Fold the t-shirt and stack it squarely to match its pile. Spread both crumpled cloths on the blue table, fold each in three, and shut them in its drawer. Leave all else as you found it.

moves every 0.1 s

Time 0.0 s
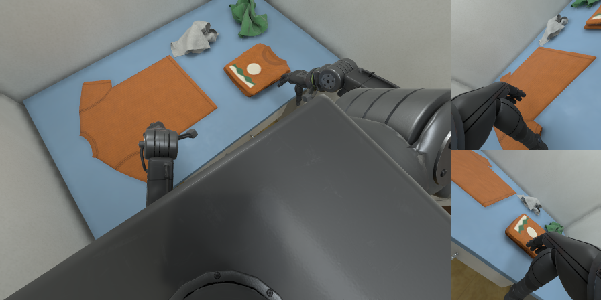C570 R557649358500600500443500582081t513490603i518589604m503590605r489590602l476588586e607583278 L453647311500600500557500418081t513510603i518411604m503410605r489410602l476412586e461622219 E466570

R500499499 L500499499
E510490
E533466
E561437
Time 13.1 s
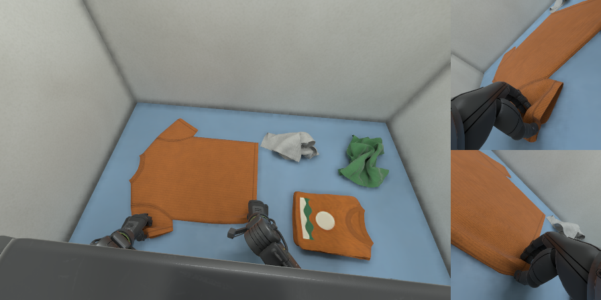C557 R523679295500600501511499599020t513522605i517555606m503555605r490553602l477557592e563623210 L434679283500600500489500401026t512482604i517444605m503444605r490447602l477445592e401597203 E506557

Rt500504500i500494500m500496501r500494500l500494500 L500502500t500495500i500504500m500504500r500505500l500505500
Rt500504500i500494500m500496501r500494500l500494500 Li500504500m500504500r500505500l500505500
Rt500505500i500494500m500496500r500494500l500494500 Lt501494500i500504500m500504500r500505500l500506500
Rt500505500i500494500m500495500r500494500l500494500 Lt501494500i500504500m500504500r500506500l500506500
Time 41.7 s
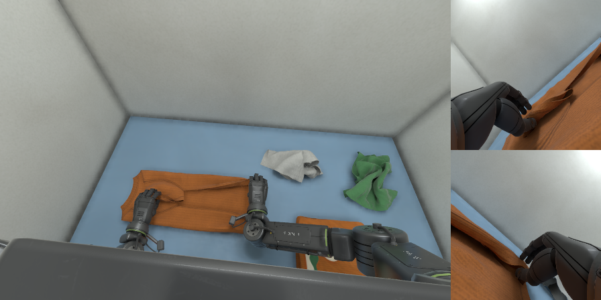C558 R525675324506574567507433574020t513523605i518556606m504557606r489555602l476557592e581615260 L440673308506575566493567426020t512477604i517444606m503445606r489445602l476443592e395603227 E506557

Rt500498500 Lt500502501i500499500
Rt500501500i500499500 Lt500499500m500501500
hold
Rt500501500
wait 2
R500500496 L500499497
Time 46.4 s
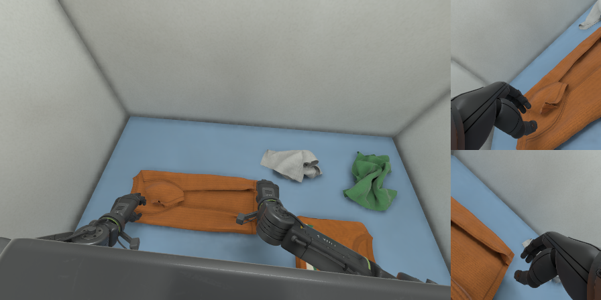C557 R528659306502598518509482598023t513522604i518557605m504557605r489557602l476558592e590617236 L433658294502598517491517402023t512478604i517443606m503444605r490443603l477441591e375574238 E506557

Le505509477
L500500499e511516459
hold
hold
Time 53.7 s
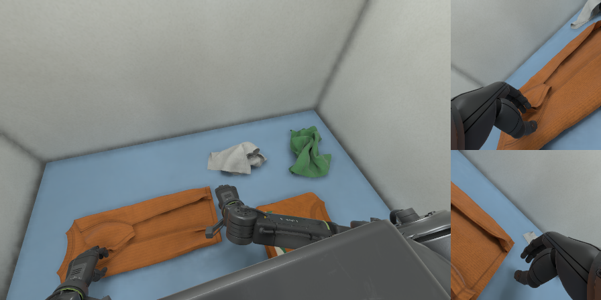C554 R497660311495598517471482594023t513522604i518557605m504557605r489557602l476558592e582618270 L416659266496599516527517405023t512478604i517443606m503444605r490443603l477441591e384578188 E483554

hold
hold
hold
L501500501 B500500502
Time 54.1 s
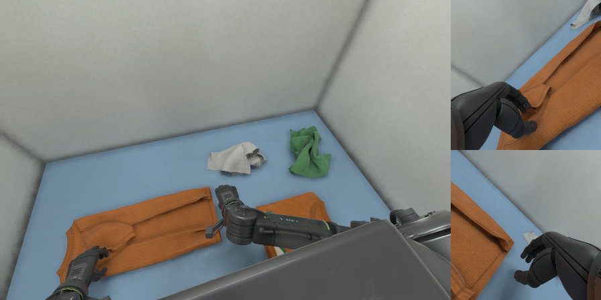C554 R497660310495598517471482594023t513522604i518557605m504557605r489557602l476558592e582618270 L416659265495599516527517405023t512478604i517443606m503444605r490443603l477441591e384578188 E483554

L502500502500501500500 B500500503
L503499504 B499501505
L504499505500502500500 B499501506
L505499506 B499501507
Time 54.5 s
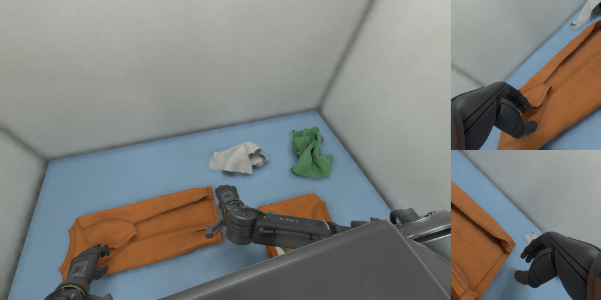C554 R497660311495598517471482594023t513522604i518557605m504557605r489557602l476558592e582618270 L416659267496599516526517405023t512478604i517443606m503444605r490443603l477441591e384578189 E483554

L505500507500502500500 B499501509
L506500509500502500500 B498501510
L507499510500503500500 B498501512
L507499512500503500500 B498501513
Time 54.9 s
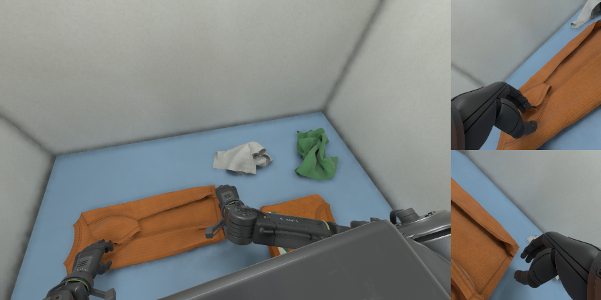C554 R497660310495598517471482594023t513522604i518557605m504557605r489557602l476558592e582618270 L418659270496599516523517404023t512478604i517443606m503444605r490443603l477441591e385581190 E483554

L508499513500504500500 B498501514
L509500514500504500500 B498502515
L510499515500504500500 B498502516
L511499516501504500500 B498502518
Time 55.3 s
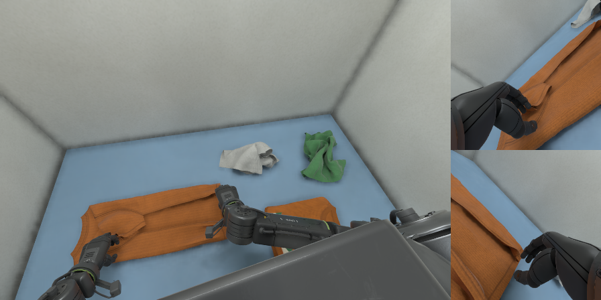C554 R497660310495598517471482594023t513522604i518557605m504557605r489557602l476558592e582618269 L421659275497599516519517403023t512478604i517443606m503444605r490443603l477441591e386585191 E483554

L511499517501505500500 B497502519
L513499517500505500500 B497502520
L513499518500506500500 B497502521
L514499519500506500500 B497502522
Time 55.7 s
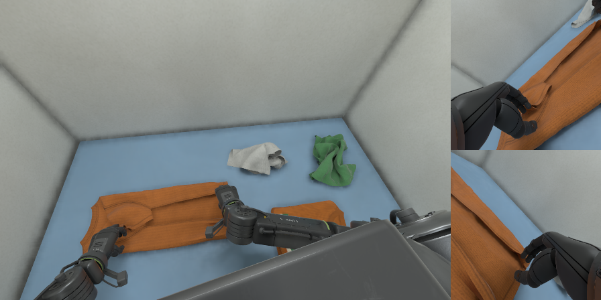C554 R497660311495598517471482594023t513522604i518557605m504557605r489557602l476558592e582618269 L424659280498599517514517402023t512478604i517443606m503444605r490443603l477441591e387589195 E483554

L515499520500506500500 B497502522
L516499520500506500500 B497502523
L517499520500506500500 B497503524
L518499521500506500500 B496503524
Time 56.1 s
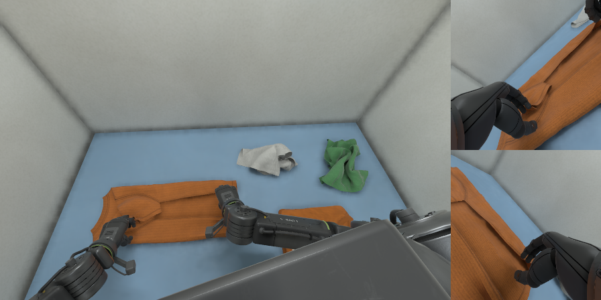C554 R497660310495598517471482594023t513522604i518557605m504557605r489557602l476558592e582618269 L429659287499599516507516402023t512478604i517443606m503444605r490443603l477441591e389595199 E483554

L518499521501506500500 B496503525
L519499521501506500500 B496502525
L519499520501507500500 B497502526
L520499521500507500500 B497503526
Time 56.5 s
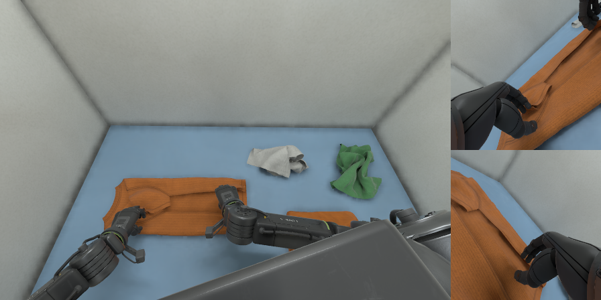C554 R497660311495598517471482594023t513522604i518557605m504557605r489557602l476558592e583618269 L435659294500599517500517401023t512478604i517443606m503444605r490443603l477441591e392600205 E483554

L521499521500507500500 B497503526
L521500520500507500500 B496503526
L522499519500507500500 B496502526
L522499519500507500500 B496503527
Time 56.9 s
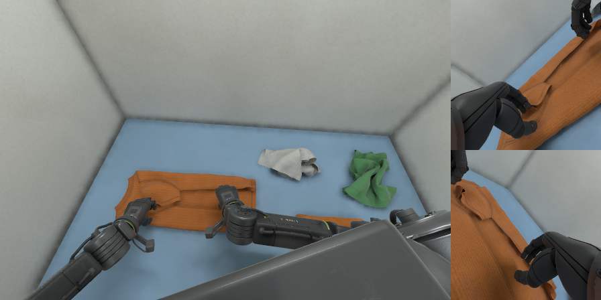C555 R497660310495598517471482594023t513522604i518557605m504557605r489557602l476558592e582618269 L441659300501599517494517402023t512478604i517443606m503444605r490443603l477441591e395604210 E483554

L522499519500507500500 B496503526
L522499519500507499500e507508524 B496503526
L522499518500506499500e507508523 B497502525
L522499517500506500500 B497502525
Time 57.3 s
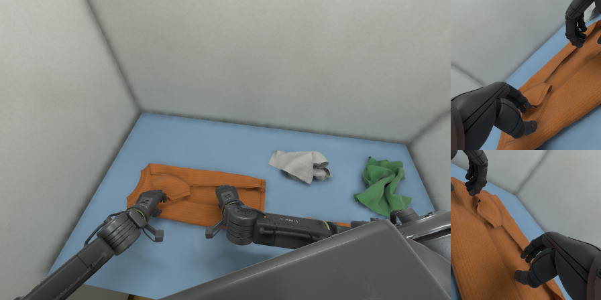C554 R497660310495598517471482594023t513522604i518557605m504557605r489557602l476558592e583618269 L449659307503599516486517402023t512478604i517443606m503444605r490443603l477441591e397608219 E483554

L523499516500506500500 B497503525
L522499515501506500500 B496503524
L522499514501506500500 B496502524
L521499513501506500500 B497502523
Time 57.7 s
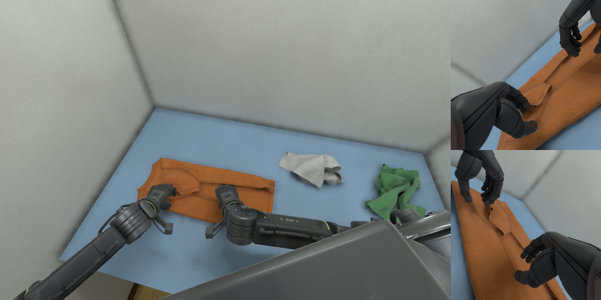C554 R497660310495598517471482594023t513522604i518557605m504557605r489557602l476558592e583618269 L456659312504599517479517404023t512478604i517443606m503444605r490443603l477441591e401610226 E483554

L521499513500506500500 B497502522
L521499513500506500500 B497502521
L519499512500506500500 B497502520
L519499510500505500500 B498502519
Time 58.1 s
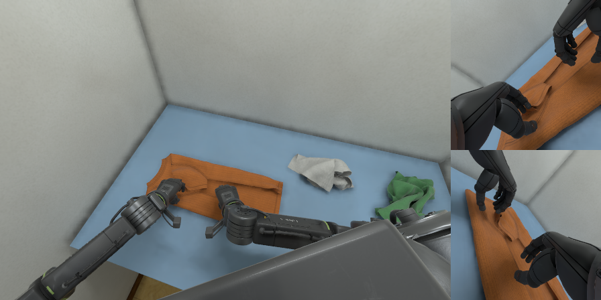C555 R497660310495598517471482594023t513522604i518557605m504557605r489557602l476558592e582618269 L462659316505599516473517405023t512478604i517443606m503444605r490443603l477441591e404612231 E483554

L518499509500505500500 B498502518
L517500509500504500500 B498502517
L517499508500504500500 B497502516
L515500507500504500500 B498502515
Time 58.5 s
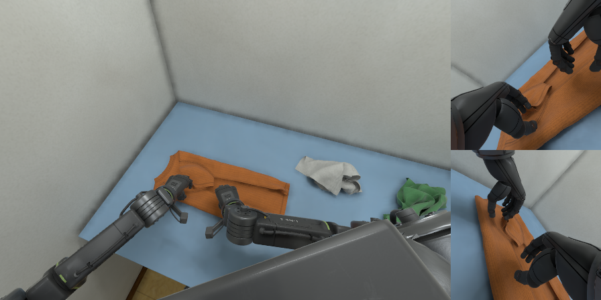C555 R497660310495598517471482594023t513522604i518557605m504557605r489557602l476558592e582618269 L468659319505599516468517407023t512478604i517443606m503444605r490443603l477441591e407613235 E483554

L514499506 B498501514
L512499506500503500500 B498501512
L511499505500503500500 B498501511
L511499504 B499501509
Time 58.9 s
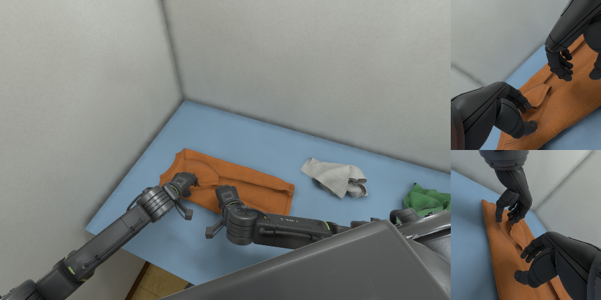C555 R497660310495598517471482594023t513522604i518557605m504557605r489557602l476558592e582618269 L471659321506599515465516408023t512478604i517443606m503444605r490443603l477441591e409614239 E483554

L509499503501503500500 B499501508
L507500503 B499501506
L506499502 B499501505
L504499501 B500500504
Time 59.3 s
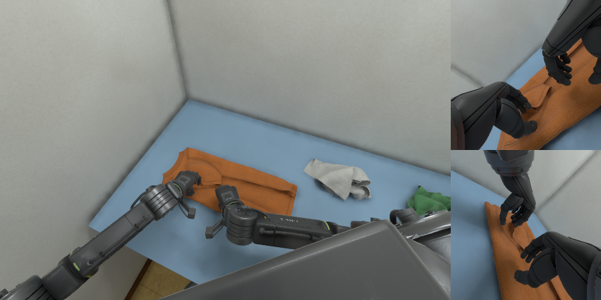C555 R497660310495598517471482594023t513522604i518557605m504557605r489557602l476558592e582618269 L474659322506599516463517409023t512478604i517443606m503444605r490443603l477441591e410614240 E483554

hold
hold
hold
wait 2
R499499504t500498500i500502500m500502500r500502500l501502500 L498499500t500502500i500498500m500498500r500498500l500498500
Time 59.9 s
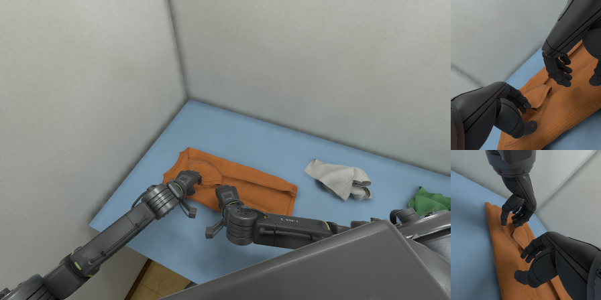C555 R497660310495598517471482594023t513522604i518557605m504557605r489557602l476558592e582618269 L474659323506599516463517409023t512478604i517443606m503444605r490443603l477441591e411614240 E483554

R498499511499500500500 L495499501499499500500
R497498520498499500500 L491500503498498500500
R496498527498499499500l500501500 L488500504498497501500
R494498534497498499500 L485500505497497501500
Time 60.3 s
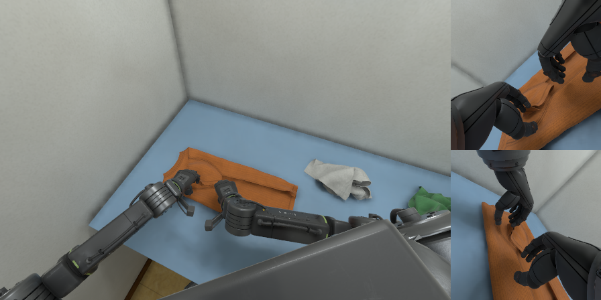C555 R496660314495599516470484594026t513520604i518559605m504559605r489559602l477560592e581617272 L473659323506599515464516408026t512480604i517441606m503442605r490442603l477440591e410614241 E483554

R491497540497498499500 L482499506497496501500
R489497546496498499500e483494531 L479499507496495501500
R486497548496498499500e479493533 L478500507496495501500
R484497549496498498500e476493534 L478500508496495501500
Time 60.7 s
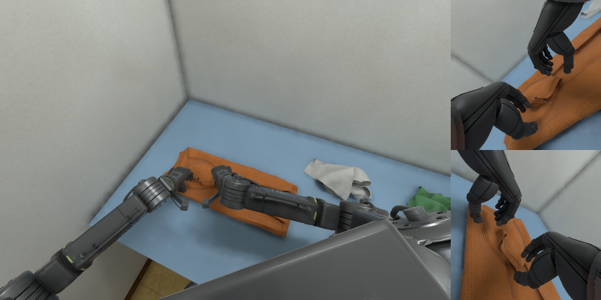C555 R493659329496599511468488594026t513520604i518559605m504559605r489559602l477561592e576616281 L466659326504599511469512406026t512480604i517441606m503442605r490441603l477440591e408612242 E483554

R482497548496498498500e473493532 L478500508496495502500
R480497545496498499500e471493530 L478500508496494502500
R479498543496498499500 L479500507495494502500
R477498540496498499500 L480500507495494501500
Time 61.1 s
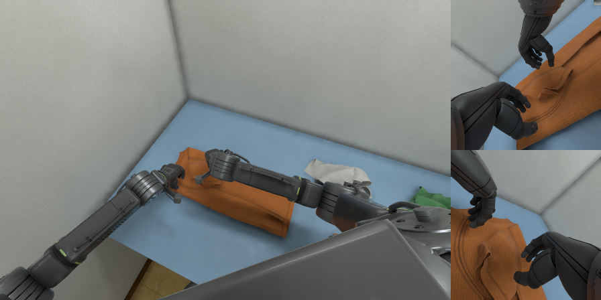C555 R487659344498600506465494594026t513520604i518559605m504559605r489559602l477561592e567613291 L459659328502600506474506404026t512480604i517441606m503442605r490441603l477440591e406610243 E483554

R475498538496498499500 L481500507496495501500
R473498536496497499500 L481500507496495501500
R472499534497498499500 L482501507497495501500
R470502531498498499500 L482504507497495501500
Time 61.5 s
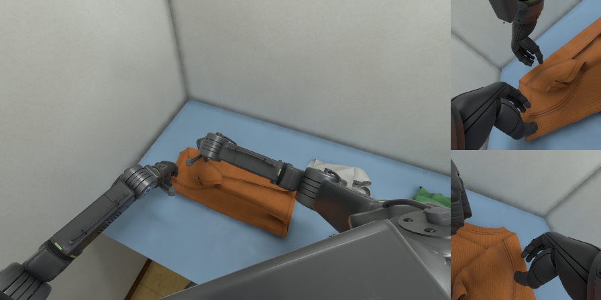C555 R479659356499600501463499593026t513520604i518559605m504559605r489559602l477561592e555610298 L453660330501600501480502402026t512480604i517441606m503442605r490441603l477440591e405608245 E483554

R468506529 L483507507499496501500
R467511526 L484510506500497501500
R468514524 L486512505500497500500
R471516520 L487513504
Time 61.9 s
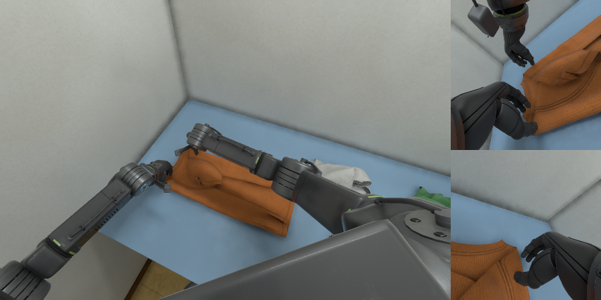C555 R470661364500600499462501592026t513520604i518559605m504559605r489559602l477561592e540606302 L448662332500600500484500401026t512480604i517441606m503442605r490441603l477440591e405608245 E483554

R475515516 L490512503500498500500
R480513511 L492510503
R485509507 L495507502
R492505504 L498504501500499500500
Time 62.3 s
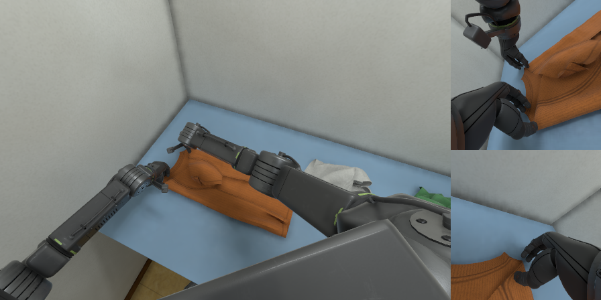C555 R461666370500600500462500592026t513520604i518559605m504559605r489559602l477561592e527601303 L444666334500600500486500401026t512480604i517441606m503442605r490441603l477440591e406608245 E483554

R497502501
hold
hold
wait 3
R502498498
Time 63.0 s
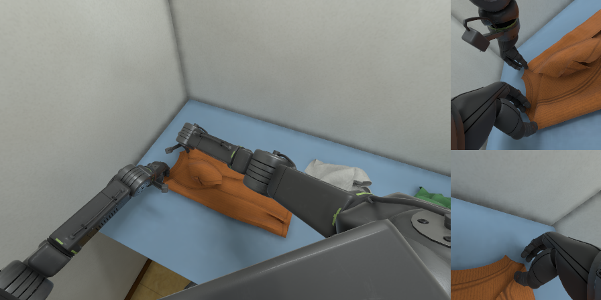C555 R460667371500600500462500592026t513520604i518559605m504559605r489559602l477561592e525600303 L444667334500600500487500401026t512480604i517441606m503442605r490441603l477440591e406608245 E483554

R503498498
hold
hold
hold
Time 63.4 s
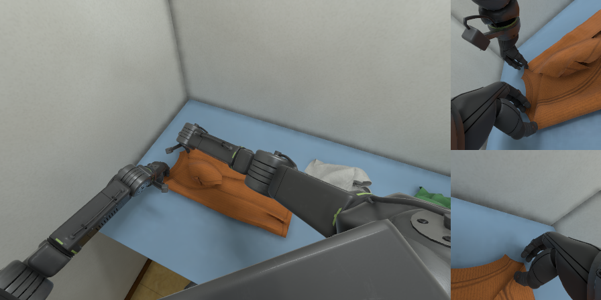C555 R460667371500600500462500592026t513520604i518559605m504559605r489559602l477561592e526601303 L444667334500600500487500401026t512480604i517441606m503442605r490441603l477440591e406608245 E483554

hold
R501501499 L501502500
R503505498 L501506500
R504509497 L502509500
R505512497 L502511500
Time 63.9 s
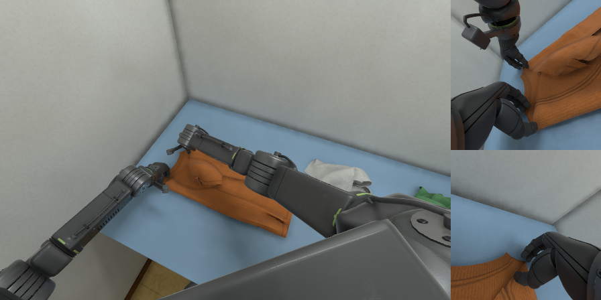C555 R461669370500600500462500592026t513520604i518559605m504559605r489559602l477561592e526601303 L444669334500600500487500401026t512480604i517441606m503442605r490441603l477440591e407609246 E483554

R504508497 L502511500
R503503497 L502508500
R502499498 L501506500
L501504499t501500501
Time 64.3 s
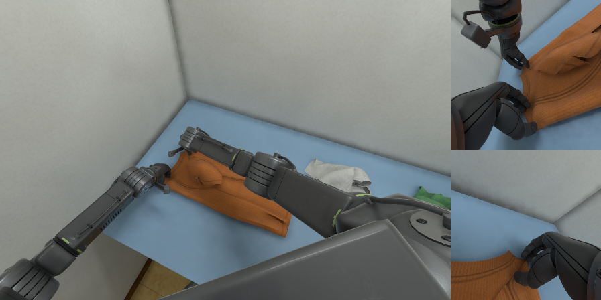C554 R461670370500600500462500592026t513520604i518559605m504559605r489559602l477561592e525602303 L444671335500600500486500401026t512480604i517441606m503442605r490441603l477440591e408610247 E483554

R501501500 L501503500
L501502499
R501502500 Li501500500
Lt502500501
hold
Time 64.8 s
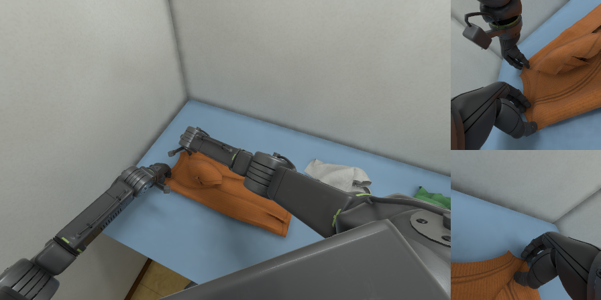C554 R461670370500600500462500592026t513520604i518559605m504559605r489559602l477561592e525601303 L444670335500600500486500401026t512479605i518442606m503442605r490441603l477440591e408610247 E483554

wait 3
Lt503501500i499500500
Rt499500500i500501500 Lt502499500i499501500r500502500l500501500
R501501499t500504500i500496500m500495500r500496500l500495500 L500503500t501494500i500506500m500505500r500506500l500505500
R501501498 L501502501t501495500
R502501497t500504500r500496500 L501502502t501495500i500506500m500505500r500506500l500505500
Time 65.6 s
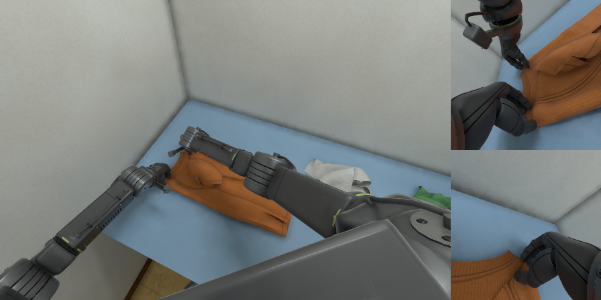C554 R461670370500600500462500592022t513522604i518556605m504556605r489557602l477557592e525601303 L444670335500600500486500401019t512477605i518446606m503445605r490446603l477443591e408609247 E483554

R502502497t500504500i500496500m500495500r500495500l500495500 L501502502t500495500i500506500m500505500r500506500l500505500
R502502497t500504500i500496500m500495500l500494500 L501501502i500506500m500505500r500506500l500505500
R502502497t500504500i500496500m500495500r500495500 L501502502t500495500i500507500m500505500r500506499l500505500
R502501497t500504500i500496500m500495500r500495500l500494500 L501502502t500495500i500507500m500505500r500506499l500505500
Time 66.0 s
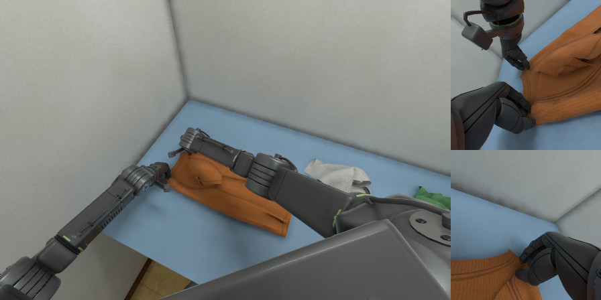C554 R462670369500600500462500592012t512526604i518551605m504550605r489551602l477551592e526602303 L444670336500600500486500401008t512472605i518452606m503451605r489454602l476450591e408609248 E483554

R502501497t500504500i500496500m500495500r500495500l500494500 L500502503t500495500i500507499m500505500r500506500l500505500
R502502497t500504500i500496500m500495500r500495500l500494500 L500502503t500494500i500508498m500505500r500505500l500505500
R502502497t500505500i500496500m500495500r500495500l500494500 Lt500494500i500507498m500506500r500505500l501505500
R502501497t500505500i500495500m500495500r500495500l500494500 L501502502t500498499m500506500r500504500l501505500
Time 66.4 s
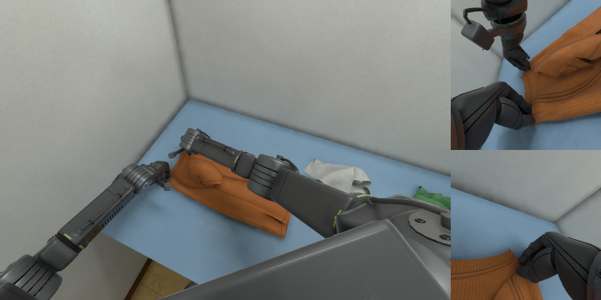C554 R462670369500600500462500592005t512529605i518548605m504545606r489546602l476544592e527603302 L444670337500600500486500401000t512470606i519457606m503457606r489459602l476455592e408609249 E483554

Rt500505500i500495500m500494500r500495500 Lm500506499l500505500
R502502499t500506500i500495500m500494500r500495500 Lt502482494i498509496m500504498l500504500
Rt500507500i500494499m500494499r500495500 Lt504469487i497515493m501505496
Rt500503499i500493498 L500502499t506462480i497519490m501507495
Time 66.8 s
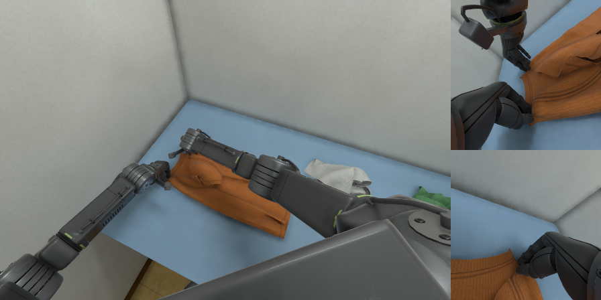C554 R462670368500600500462500592000t513531606i518543606m503542608r489539602l476540592e528603302 L444670337500600500487500401000t512461603i518460605m504461604r489462602l477460592e409609249 E483554

Rt501513495i499492497m500493496 Li497521489
Rt502526489i498488495m501490495 Lt505473483
Rt504537481i497484492m501488493
Rt505537479i498484491m501487492
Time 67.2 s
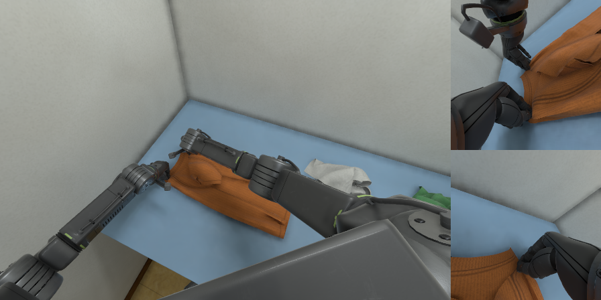C554 R462670368500600500462500592000t513534605i518539604m505542608r489538602l476540592e528603302 L444670337500600500487500401000t512459603i518461604m505460604r489462602l477460592e409609249 E483554

Li497517491
hold
Rt505535480
L501501499
hold
L501500499
R502499499500501501500 L502498498501500501500
R503496498501501502500 L504494498
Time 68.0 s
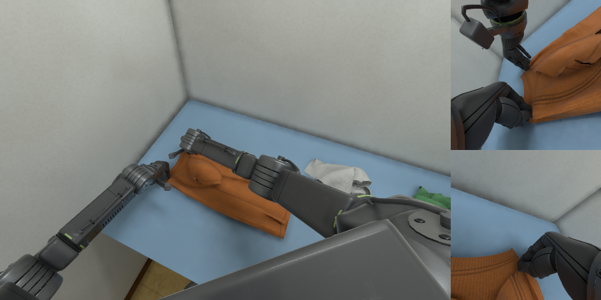C554 R462670368500600500462500592000t512535605i517539604m503543607r489538602l476540592e528604302 L444670337500600500487500401000t512459603i518461604m505460604r489462602l477460592e409609248 E483554

R505491498501501503500 L507488497501501502500
R507486497502502504500 L509482496501501503500
R509481495502502506500 L512476494502502505500
R512478494502503507500 L515473492502502505500
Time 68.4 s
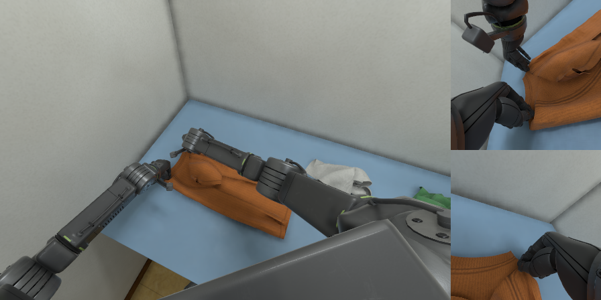C555 R464667367496600502464497593000t512536605i518539604m503543607r489538602l476540592e534606301 L447666336497600501485501401000t512459603i518462604m505460604r489462602l477460592e408609247 E483554

R514476493503503507500 L517472492502502506500
R515476493503503507500 L518472492502502506500
R516476493503503508500 L520473492502502507500
R516477493503504510500 L521473491503503508500
